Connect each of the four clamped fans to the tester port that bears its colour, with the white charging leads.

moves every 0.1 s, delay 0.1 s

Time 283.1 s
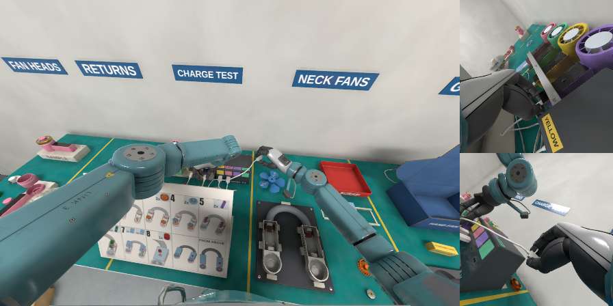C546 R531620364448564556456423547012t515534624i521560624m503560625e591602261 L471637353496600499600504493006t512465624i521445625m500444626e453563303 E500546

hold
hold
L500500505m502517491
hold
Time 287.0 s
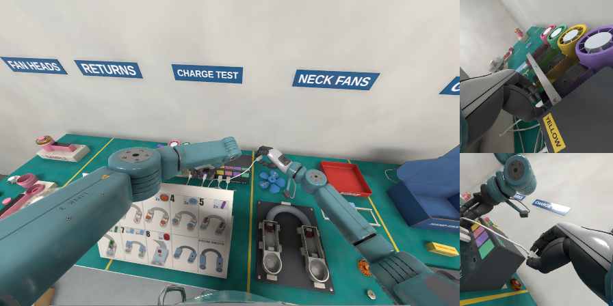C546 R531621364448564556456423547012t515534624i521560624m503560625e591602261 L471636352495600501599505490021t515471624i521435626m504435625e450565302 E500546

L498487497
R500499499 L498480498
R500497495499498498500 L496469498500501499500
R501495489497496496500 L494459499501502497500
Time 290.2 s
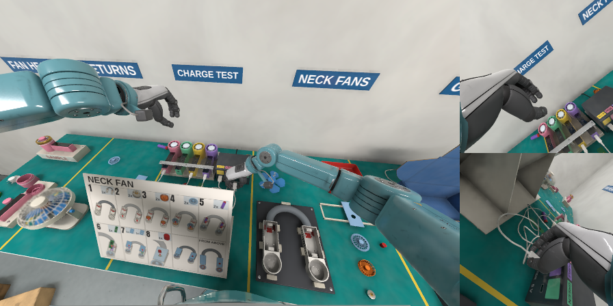C546 R504637340498600503400498509012t515534624i522560625m503561625e583578294 L457560348518593531476534409021t515471624i521435626m504435625e378529275 E500546

L496491487505518499500
L496491486505518499500
L496491486505518499500
L496491487506518499500
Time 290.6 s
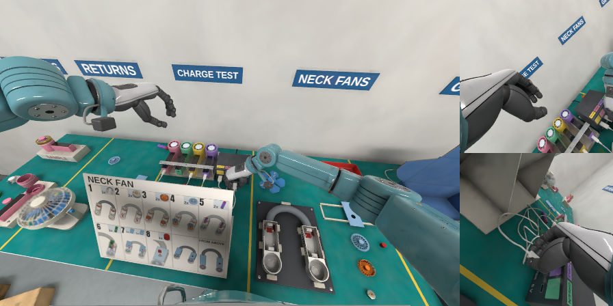C546 R504637340498600503400498509012t515534624i522560625m504561625e583578294 L456556342528591531454541422021t515471624i521435626m504435625e372531265 E500546

L495490488506518499500
L495490488505518500500
L496491488505517500500
L497493489505515499500
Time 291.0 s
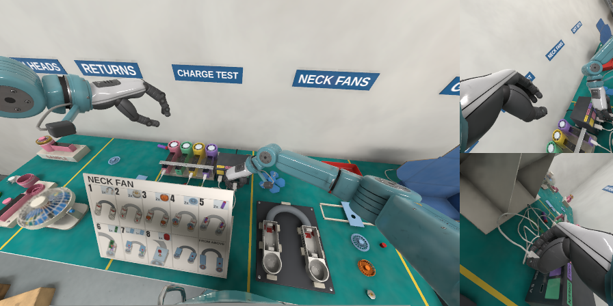C546 R504637340498600503400498509012t515534624i522560625m504561625e583578294 L454551336537588531435548442021t515471624i521435626m504435625e369532258 E500546

L498495492503512499500
L499497495502508500500
L500498498501504500500
hold
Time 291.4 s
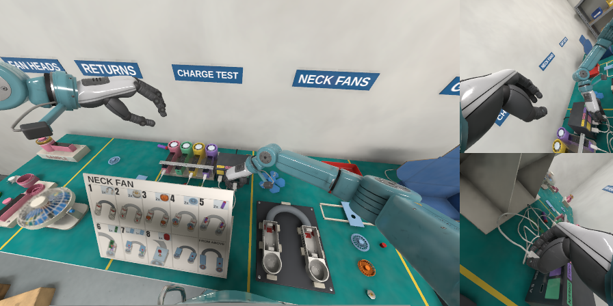C546 R504637340498600503400498509012t515534624i522560625m504561625e583578294 L454550334541586529430550450021t515471624i521435626m504435625e369533257 E500546

hold
hold
R502500504500501500500
R503499508500502501500
R503499508
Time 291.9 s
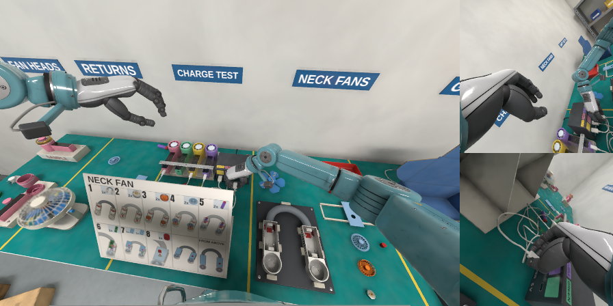C546 R505637341497600502401497510012t516534624i522560625m505560625e583578294 L454550334541586529430550450021t515471624i521435626m504435625e369533257 E500546

R503500510
hold
hold
hold
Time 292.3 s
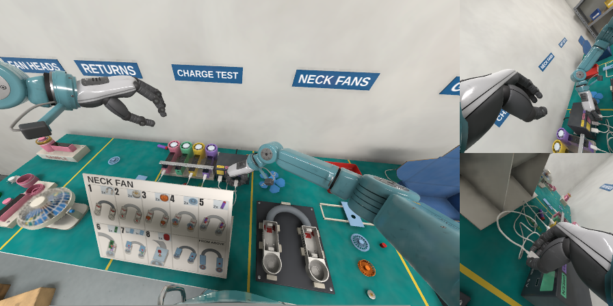C546 R506637343497600503401497511012t516533624i522560625m504560625e583577294 L454550334541587529430550450021t515471624i521435626m504435625e369533257 E500546

hold
hold
hold
R500500502500499499500
R500500504500498499500
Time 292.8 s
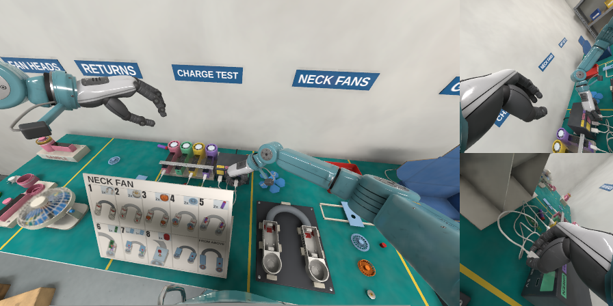C546 R506637344498600503401498510012t516533624i522560625m504560625e582577295 L454550334541587529430550450021t515471624i521435626m504435625e369533257 E500546

R500501506
R500501507
R500501506
R500501506
